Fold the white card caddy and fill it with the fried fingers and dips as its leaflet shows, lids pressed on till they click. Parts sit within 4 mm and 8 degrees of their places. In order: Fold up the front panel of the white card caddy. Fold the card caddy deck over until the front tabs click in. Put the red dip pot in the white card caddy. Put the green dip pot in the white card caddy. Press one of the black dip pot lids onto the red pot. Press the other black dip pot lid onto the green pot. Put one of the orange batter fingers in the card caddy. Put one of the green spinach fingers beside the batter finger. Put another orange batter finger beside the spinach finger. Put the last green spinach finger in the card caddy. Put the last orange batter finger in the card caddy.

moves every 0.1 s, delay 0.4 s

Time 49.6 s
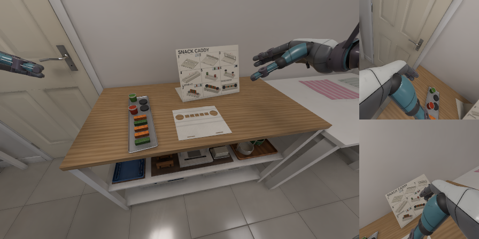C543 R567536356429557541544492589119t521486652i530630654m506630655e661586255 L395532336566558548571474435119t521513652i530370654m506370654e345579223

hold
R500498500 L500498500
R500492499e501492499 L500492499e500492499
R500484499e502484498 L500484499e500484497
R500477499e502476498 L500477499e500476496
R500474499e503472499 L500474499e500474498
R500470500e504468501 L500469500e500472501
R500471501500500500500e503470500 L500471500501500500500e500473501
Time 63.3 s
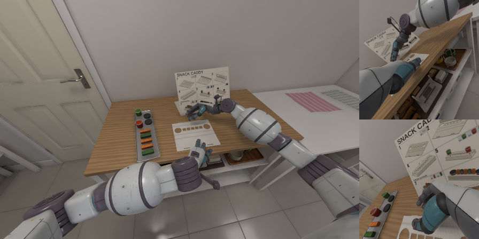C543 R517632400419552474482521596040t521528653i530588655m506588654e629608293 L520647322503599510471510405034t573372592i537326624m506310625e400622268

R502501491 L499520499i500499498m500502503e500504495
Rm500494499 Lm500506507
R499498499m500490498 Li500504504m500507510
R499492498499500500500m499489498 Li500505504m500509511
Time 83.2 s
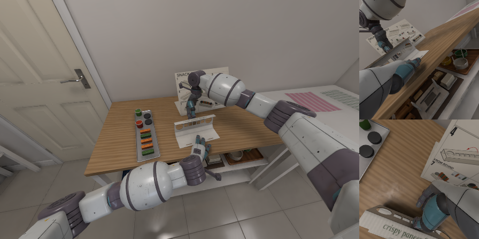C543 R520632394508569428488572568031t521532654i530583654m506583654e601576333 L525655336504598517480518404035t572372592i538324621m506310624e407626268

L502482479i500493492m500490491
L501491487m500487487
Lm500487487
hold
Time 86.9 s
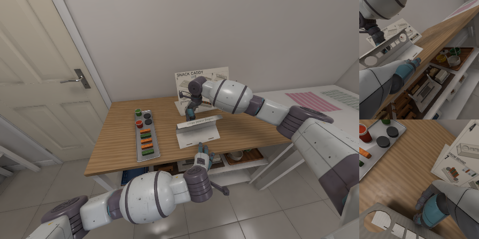C543 R520635381514577438478563574013t521541653i530574654m506575654e610578327 L526655322502599514481514403037t572372592i538323619m506308622e408629265

R496505514 Lm500514514
R497504511
R498502506 Lm500514515
Li499501501m500514514
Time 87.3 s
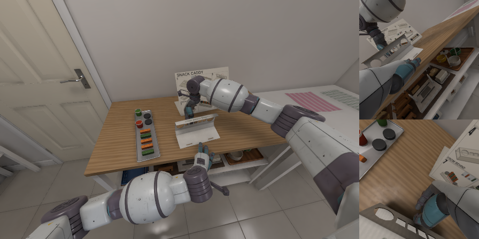C543 R518636387514577438478564574013t521541653i530574654m506575654e606578329 L526655322502599515481515403036t572372592i538323620m506308623e408629265

Lm500514515
Lm500515515
Li499501500
Li499500500
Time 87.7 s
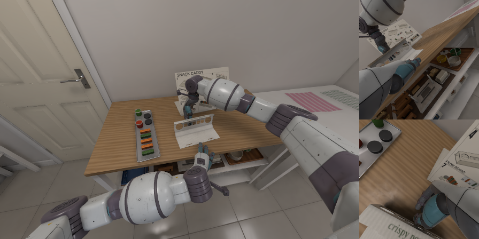C543 R517637391514577438478564574013t521541653i530574654m506575654e603579331 L527655322503599515481515403036t572372592i538324621m506309624e408629265

R500501501 Lm500516515
Li500500501
R500501501 Li501500500
Re501496501 Lm500516516
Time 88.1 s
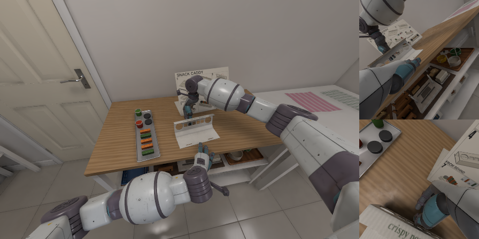C543 R517637391514577438478563574013t521541653i530574654m506575654e603579331 L526655322502599515481515403035t572372592i538324621m506309624e408629265

Li501499499
L500505499i500500499
L502498500m500517516e505497507
L503491501494498500500e508496511
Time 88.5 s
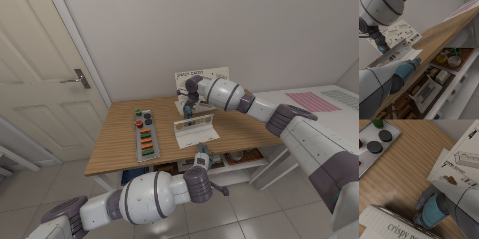C543 R517638391514577438478563574013t521541653i530574654m506575654e602579331 L526655322502599515481515403036t572372592i537323620m506310624e408629265

L502489505i500499500
L499493509496499501500m500512511
L497504509m500510509
R500500499 L497515506m499505504
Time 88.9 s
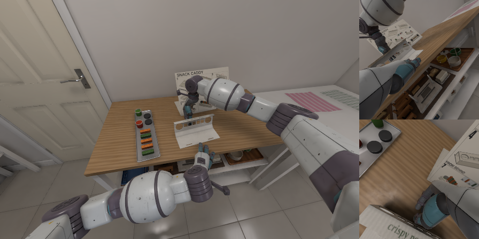C543 R517638391514577438478563574013t521541653i530574654m506575654e603578331 L527654322502599514481515403034t572372592i538323620m506313629e408629266

R502498494 L498522503i500500499m499502502
R504496489500499500500 L498525501i500499499m499502502
R506494486 L499521501i500500499m499504504e499501498
R506495485 Lm499505506
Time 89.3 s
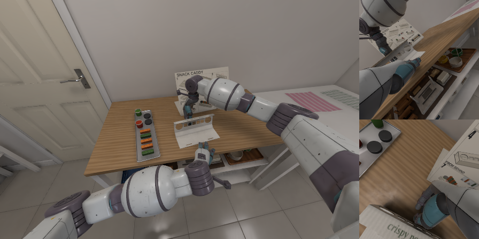C543 R517637391514577438478563574013t521541653i530574654m506575654e603578331 L527651325502599514482514403030t572372592i538322620m507321636e410627269

R506497485 L499511503i500501501
R505501486 Lm499509510
R503502491 Lm499509510
Lm499510511
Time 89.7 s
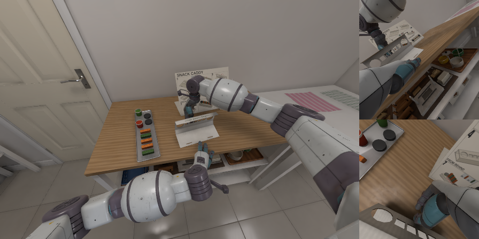C543 R519635387514578439477563574013t521542653i530574654m506575654e606578330 L527656325502598518482518403036t572372592i538322619m507310625e408629266

Lm499511512
Lm499512513
Lm499513514
Lm499514515
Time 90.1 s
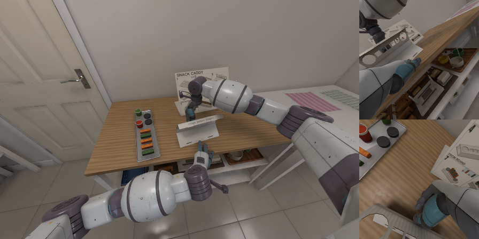C543 R520635381514578439477563574013t521542653i530574654m506575654e611578328 L527657325502598517482517403038t572372592i538321618m506307622e408629266

R499501504 Li500502502m499515515
R497501510 Lm499515516
R495502515 Lm499516516
R494504517500499500500 Li500502502m499516516
R494505517
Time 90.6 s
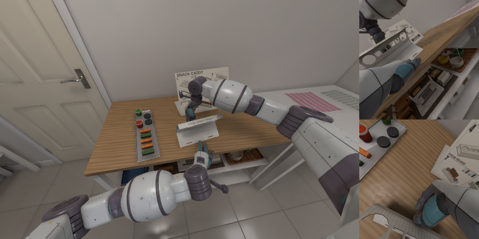C543 R520635381514577438477563574013t521542653i530574654m506575654e611578327 L527656325503598517482518403037t572372592i538322618m506308622e408629266

R494506517500499500500 Lm499516517
R494506517500498500500 L499504500m499517517
R494507517 L499495501
R496505514 L499486501
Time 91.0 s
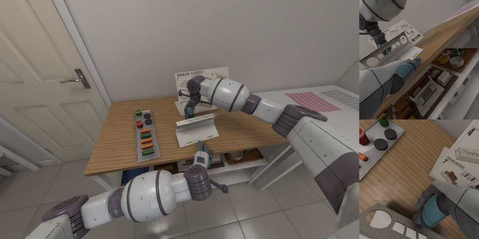C543 R519635386514577438477563574013t521542653i530574654m506575654e607578329 L527656326503598518482518403036t572372592i538323619m506309623e408629266

R498503507 L499479501i500499499m499515514
L499480504m499511510e506492514
R500500500e501497501 L500484512496498500500m500508507e506491514
L500490514498497500500m501492493
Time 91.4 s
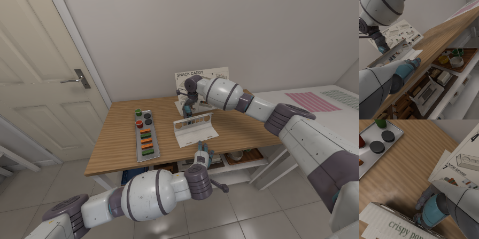C543 R516637393516577438475564573013t521542653i530574654m506575654e600579332 L527655325502599516482517403034t572372592i538324620m506311627e409628267

L500495509m501488489
Lm501488489
R500500499 Lm500491490
hold
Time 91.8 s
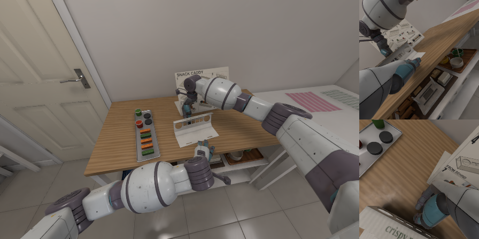C543 R516638394516577438475564573013t521542653i530575654m506575654e599578333 L526647327502599512483512402027t572372592i538323620m505327641e410625271

hold
L500513500m500499499
L500525500
L499531500e497508489
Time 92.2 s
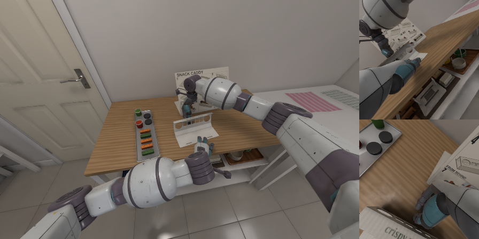C543 R516638394516577438475564573013t521542653i530575654m506575654e599578333 L526646329502599511485511402034t573372592i538323620m506314630e411625272

R500500499 L500524500e497505492
R502498493500499500500 L500517500e499503495
R504496487 L500511499m500504505e500502498
R505494483
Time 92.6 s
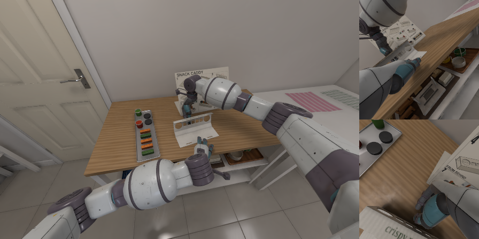C543 R516638394516577438475563573013t521542653i530575654m506575654e599578333 L526651329501599510485511402035t572372592i538323620m506310626e411627270

R506494483t500499500 Li500502503m500508511
R506496483 Li500503504m500510512
R506500484t500497500 Lm500508510
R504501490 L499506501494500501500m500511513
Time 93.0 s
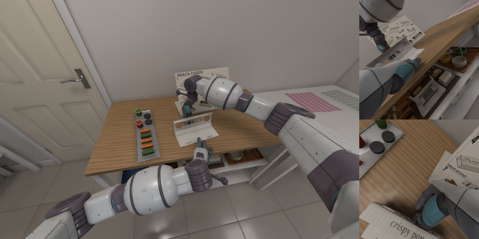C543 R517637392516577439475563573012t521542653i530575654m506575654e602578332 L527656330502599515485515402039t572372592i538321617m506305618e410628268

Rt500495501 Lm500510512
Li501503504m500511513
Rt499494501 Lm500512514
R500502500 Lm500513514
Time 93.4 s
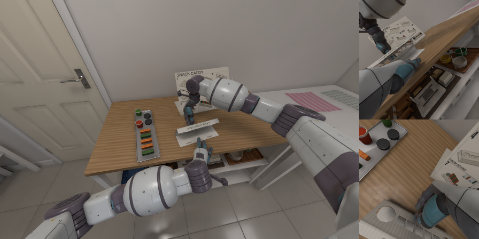C543 R519635385516578439475563573010t521544653i530575654m506575654e607578329 L526656330502599516485516402039t572372592i537321618m506305619e410628268

R500501500t499495501 Li500502502m500514515
R501497500 Li500502502m500515516
R502494500500499500500 Lm500514515
R502497499t499497501 Li500502502m500514516
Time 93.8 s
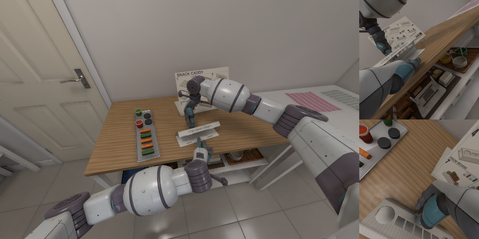C543 R519635384516577439475563573012t522542653i530575654m506575654e608578329 L526656330502599516485516402038t572372592i538322619m506306620e410628268

R502504497 Lm500515516
R502508497 Li500503502m500516517
R502508497t500499501 L500508499m500517518
R501506499 Lm500518518
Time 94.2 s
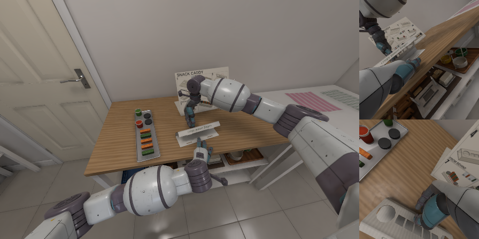C543 R519634384516577439474563573014t521540653i530575654m506575654e608577329 L526656330502599516485516402037t572372592i538323620m506307621e410628268

Rt500502500 Li500503503m500518518
Rt500504499 Lm500519518
Rt500505499 Lm500519519
Rt500506499 Li499502503m500519519
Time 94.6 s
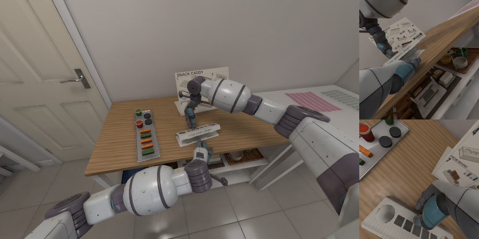C543 R520635382517577439474564573017t521537654i530575654m506575654e609578328 L526655330502599516485517403036t572372592i538324620m506308622e410628268

R500503502t500506499 Lm500520519
R499504503
R499505504t500506498 Li500499500
R499505504 Li500499499m501520519
Rt500506498 Li500498498m501521519
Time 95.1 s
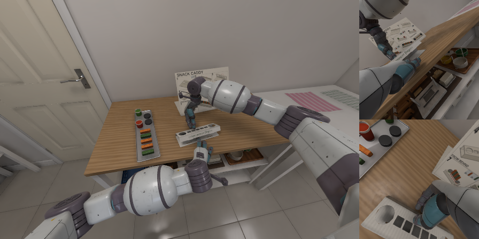C543 R520636382517577438474564573017t521537654i530575654m506575654e609578328 L526655330502599517485517403035t572372592i538325621m506309624e410628268

hold
R500503501
Lm501521520
hold
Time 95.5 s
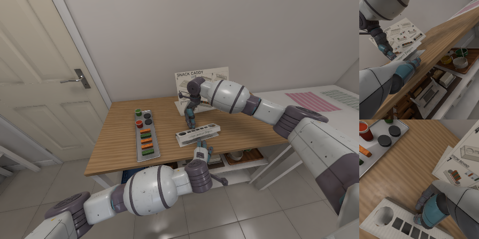C543 R520637383517577438474564573014t521540653i530575654m506575654e608579328 L527655330502599517485517403035t572372592i537324621m506309624e410628268

R500502500 Lm500522520
R500498499
R501494498 Lm500523521
R502492496t500501500
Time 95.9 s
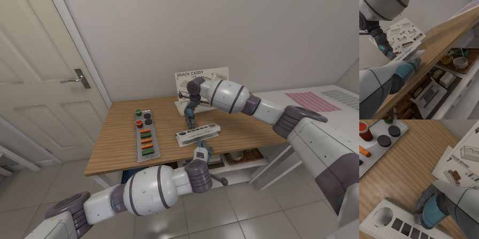C543 R520637384517577438474564573013t521542653i530575654m506575654e608579329 L526655330502599517485517403036t572372592i537323620m506309624e410628268

R503494494t500498501e508494498
R502500495t500496501
R501505498t500495501 Lm501523521
R500508501t500495501
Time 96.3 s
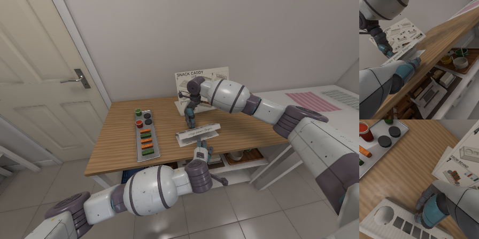C543 R520635383517577439474564573008t521546652i530575654m506575654e609578328 L526655330502598517485517403036t572372592i537323620m506310625e410628268

R499508504t500496501
R499507505t500497501
R499505506
R499504506 Lm500523520
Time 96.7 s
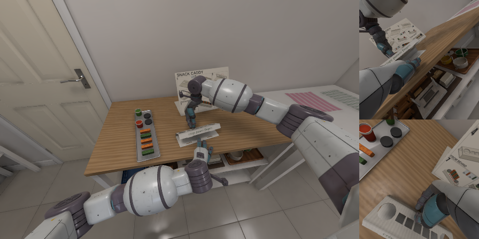C543 R520634381517577439474563573010t521544652i530575654m506575654e610577328 L526655330502598517485518403036t572372592i537323620m506310625e410628268

R498504506t501503500
R498505506
R498505506t501504499
Rt500504499
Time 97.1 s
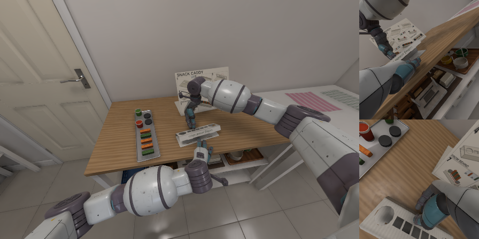C543 R520636383517577438474564573017t521538654i530575654m506575654e609578328 L527655330502598518485518403035t572372592i537323620m507310625e410628268

Rt500504499
hold
hold
hold
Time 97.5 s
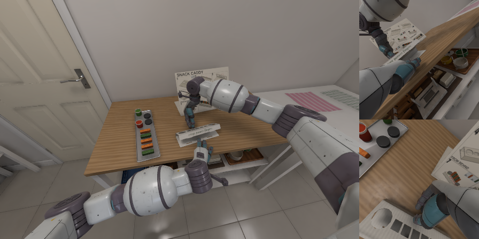C543 R519637385517577438474564573016t522539654i530575654m506575654e607578329 L527655330502598518485518403035t572372592i537323620m506311626e410628268

hold
hold
Lm500522520
hold
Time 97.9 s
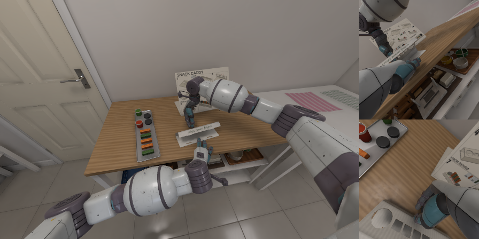C543 R519637385517577439474564573013t522542653i530575654m506575654e607578329 L527655330502598518485518403035t572372592i537323620m506311626e410628268

hold
R501500500499500500500t499497500i500503500m500503500
R501498500i500502500m500502500
R501496500498501500500t499492500i500505500m500505500 Lm501522520
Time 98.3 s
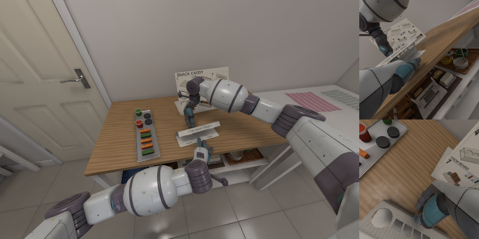C543 R519637385517577439474563573012t522542653i530575654m506575654e607578329 L527655330502598518485518403035t572372592i537323620m506311626e410628268

R501495499498501499500t499493500i500501500m500501500
R501496499497500499500t499490500i500504500m500504500
R500496499497499499500t500492501i500502500m500502500
R501497499496500499500t500490501i500505500m500505500
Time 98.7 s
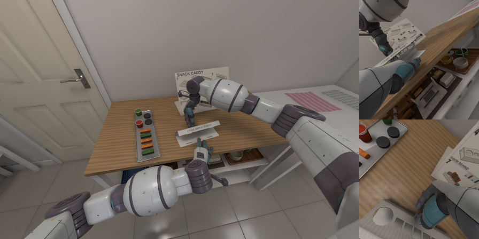C543 R519636385517577438474564572014t521542653i530577654m506577654e607578329 L527655330502598518485518403035t572372592i537323620m506310626e410628268

R502498499497500499500t501488500i500507500m500507500
R504500500498500499500t501488500i500507500m500507500
R505501501t500490500
R506502501
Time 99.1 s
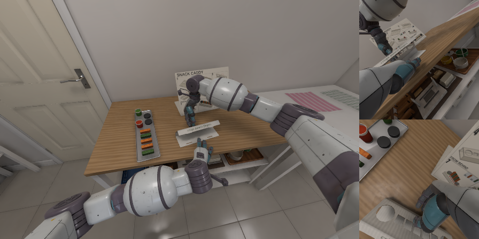C543 R519634384517574435475567570027t521533653i530580654m506581654e606577330 L527655330502598518485518403035t572372592i537323620m507310626e410628268

R505502500t500498500i500501500 Lm500522519
R504503499501500500500t500500501
R502504497503500501500t500503500
R502504496505500502500t499504500
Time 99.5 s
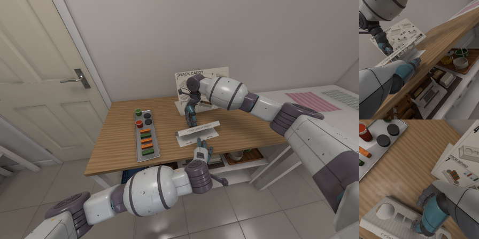C543 R521633384518572433476569568045t522522653i530588654m506588654e605577330 L527655330502598518485518403035t572372592i537323620m507310626e410628268

R502502496507500503500t499505500
R502502497508500503500 Lm500521519
R501502498509500503500t501504500
R500502499508500503500
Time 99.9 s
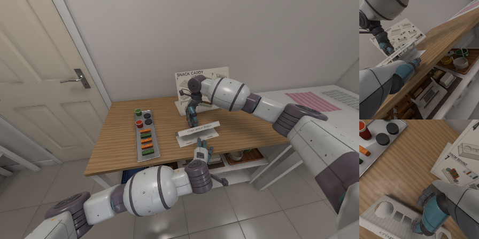C543 R522634383518574435476567570045t521522653i530588654m506588654e608577329 L527655330502598518485518403035t572372592i537323620m507311626e410628268

R500502499507500503500t502502500 Lm500521519
R500503499504500502500
hold
Rt503503500
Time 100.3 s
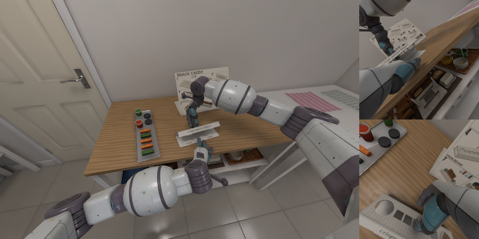C543 R522635382515582444473558577041t520527653i530588654m506588654e614577326 L527655330502598518485518403035t572372592i537323620m506311626e410628268

hold
Rt502501500i500499500m500499500
R499502502498501499500t502504500
R498502502496501499500t502511498i500494499m500497499
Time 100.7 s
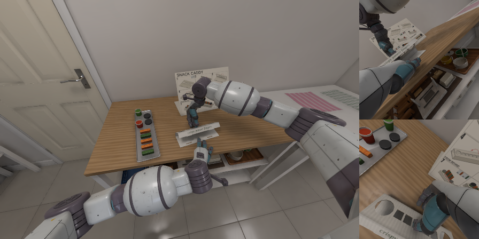C543 R523635382513585448472553580041t520527653i530588654m506588654e617578324 L526655330502598518485518403035t572372592i537323620m506311626e410628268

R497503503494500498500t503522495i500487497m500494498e489497508
R497506504493500497500t504525494i500485497m500493498 Lm501521519
R497507505494500497500t505529491i500484496m500492498
R498509505496500498500t505522493i500491497
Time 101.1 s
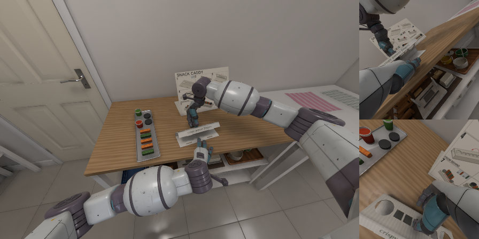C543 R522635383513584447472555579039t520528653i530587654m506587654e616578324 L526655330502598518485518403035t572372592i537323620m506311626e410628268

R498509504500500500500t504517495i499491497m500494499
R498509503505500502500t503509498i499495499m500497500
R499507501510500504500t503502500i500499500m500499501
R500505500513500505500t503498501i500503501m500502501
